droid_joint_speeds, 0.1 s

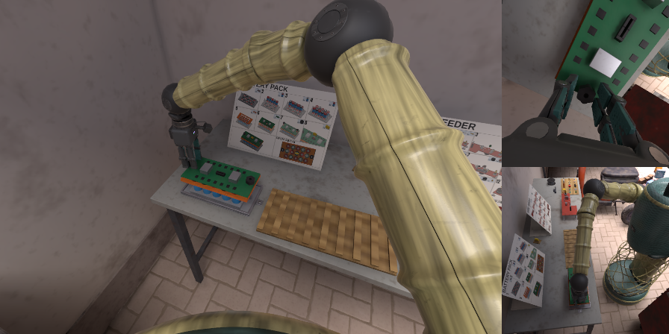R joints 117 -18 52 73 134 61 156, 696 353 119, 0 0 -100, -100 -5 0, 37. Torso joints 634. Base. Camera 131 17 668, 71 16 -69, 21 -98 0

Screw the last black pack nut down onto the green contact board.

[-0.08, 0.06, 0.13, 0.01, -0.18, 0.07, -0.68, 0.67, -0.001, 0.000, 0.000, 0.00]
